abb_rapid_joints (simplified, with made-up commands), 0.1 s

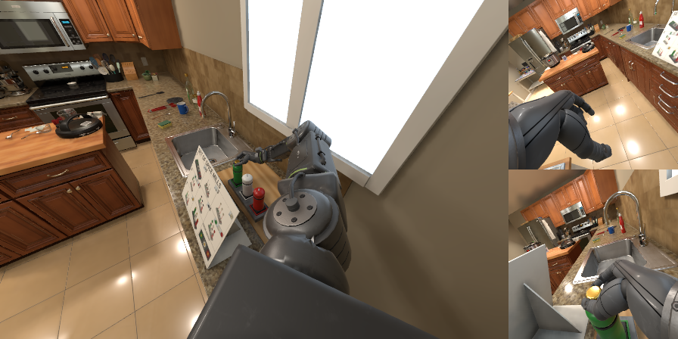R joints 62 83 -119 56 52 47 118, 444 -620 1085, 59 65 -48, 74 -67 0, 1, tips 15 28 103, 15 45 103, 5 39 57, -8 34 52, -17 34 47. L joints -19 79 30 117 97 -66 7, 427 346 1253, -9 -24 -97, -94 34 0, 37, tips 12 -5 104, 13 -73 106, 5 -37 62, -9 -34 55, -18 -33 50. Torso joints 942. Base. Head -65 42. Camera 89 -77 1619, 31 -68 -67, -91 -42 0
T_ROB_R: MoveAbsJ [61.7,82.7,-118.8,55.8,51.5,46.7,118.0], v10, fine, tool0;
T_ROB_R: g_MoveTo 1.3;
T_ROB_R: Set_thumb [15.2,28.0,102.9];
T_ROB_R: Set_index [14.7,45.0,103.0];
T_ROB_R: Set_middle [5.1,38.9,57.1];
T_ROB_R: Set_ring [-8.2,33.5,52.2];
T_ROB_R: Set_little [-17.4,33.5,46.9];
T_ROB_L: MoveAbsJ [-19.5,79.4,30.3,117.5,97.0,-66.0,6.5], v10, fine, tool0;
T_ROB_L: g_MoveTo 36.7;
T_ROB_L: Set_thumb [12.3,-5.3,104.5];
T_ROB_L: Set_index [12.9,-72.5,105.6];
T_ROB_L: Set_middle [5.5,-36.7,62.4];
T_ROB_L: Set_ring [-8.7,-33.9,55.5];
T_ROB_L: Set_little [-18.2,-33.0,50.1];
Set_torso [941.9];
Set_base [0.0,0.0,0.0];
Set_head [-65.0,41.7];

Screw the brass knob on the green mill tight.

T_ROB_R: MoveAbsJ [61.6,87.3,-115.7,67.2,64.6,35.9,105.1], v500, fine, tool0;
T_ROB_R: g_MoveTo 0.0;
T_ROB_R: Set_thumb [18.0,63.4,81.9];
T_ROB_R: Set_index [21.0,15.0,82.0];
T_ROB_R: Set_middle [5.1,38.9,55.5];
T_ROB_R: Set_ring [-8.2,33.5,50.9];
T_ROB_R: Set_little [-17.2,33.6,45.8];
T_ROB_L: MoveAbsJ [-19.5,79.2,30.4,117.5,96.9,-66.2,6.5], v10, fine, tool0;
T_ROB_L: g_MoveTo 36.8;
T_ROB_L: Set_thumb [12.2,-4.6,104.5];
T_ROB_L: Set_index [12.9,-73.2,105.6];
T_ROB_L: Set_middle [4.7,-36.2,62.2];
T_ROB_L: Set_ring [-8.7,-34.0,55.6];
T_ROB_L: Set_little [-18.0,-33.1,50.1];
Set_base [0.1,-0.1,0.0];
